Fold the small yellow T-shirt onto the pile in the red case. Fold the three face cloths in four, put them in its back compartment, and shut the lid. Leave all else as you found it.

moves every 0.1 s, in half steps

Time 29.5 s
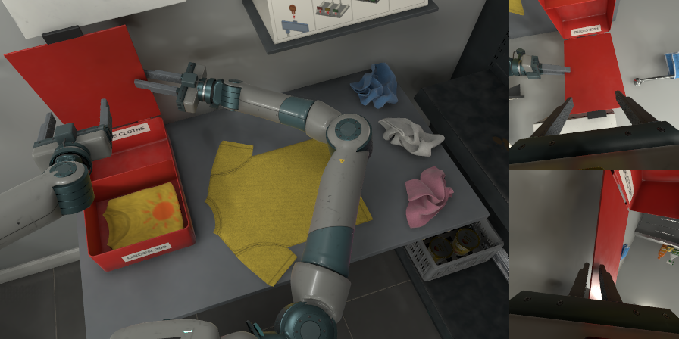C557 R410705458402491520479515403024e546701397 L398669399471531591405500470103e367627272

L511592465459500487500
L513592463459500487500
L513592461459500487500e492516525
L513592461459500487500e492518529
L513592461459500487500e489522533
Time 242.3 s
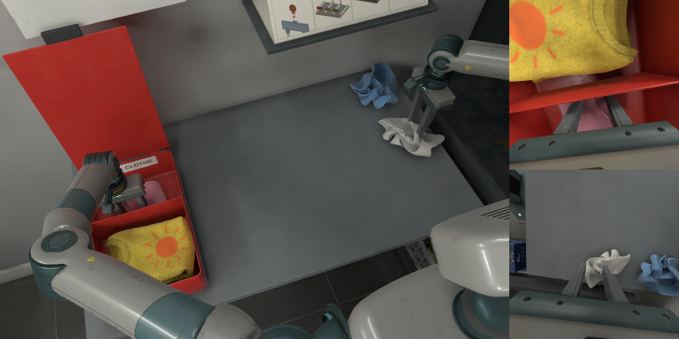C557 R605749446500600500469500595039e673665397 L400780392505600502403505475048e410676315

L496500494
L496500494500500500497
L493500496
L493500496499500502495
hold
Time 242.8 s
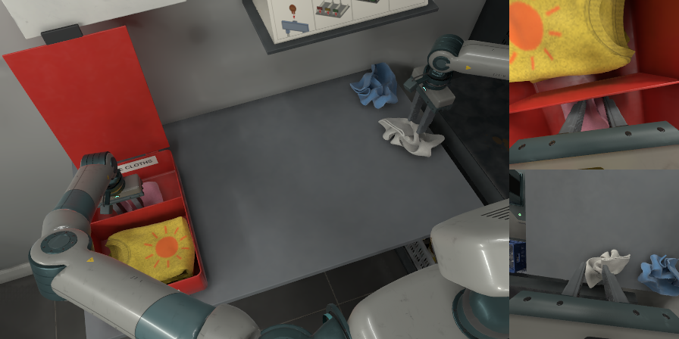C557 R605749446500600500469500595039e673665397 L398780392505600502403505475040e410676315

L495500496499500502496
L495500496500500500500
L496500494
hold
hold
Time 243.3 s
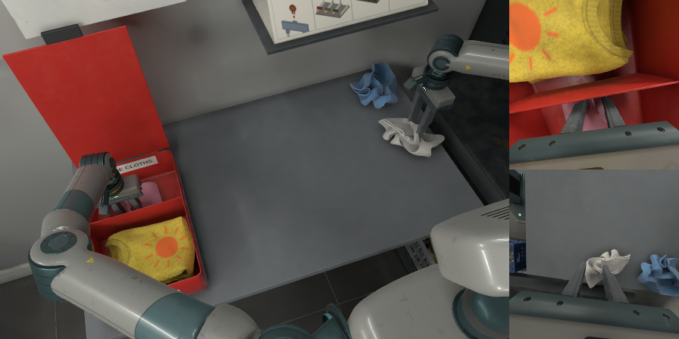C557 R605749446500600500469500595039e673665397 L398780392505600502403505475036e410676314

hold
L501480498
L501462498499500502504
L499434504
L499416508499498504507
L499404523498496506500
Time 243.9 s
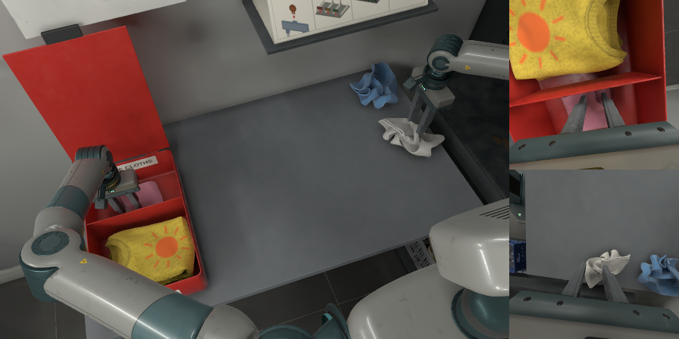C557 R605749446500600500469500595039e673665397 L397771392504600502403504475036e408671313

L498402531496496507510
L497406541496496505500
L498408546499496504503
L499410548499494502500
L499414548499494502500
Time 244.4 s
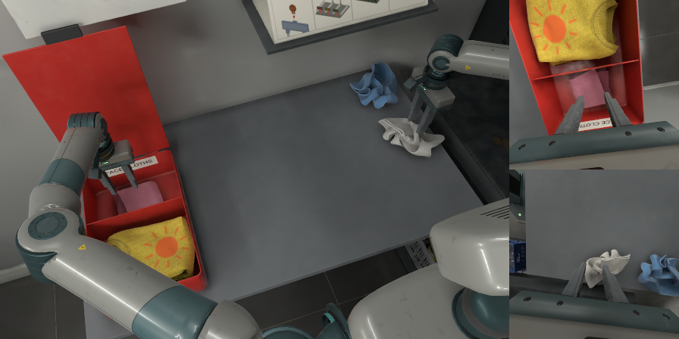C557 R605749446500600500469500595039e673665397 L397751401500600500404500472049e411663319

L501428542
L502448534499496502500
L500470519
hold
hold
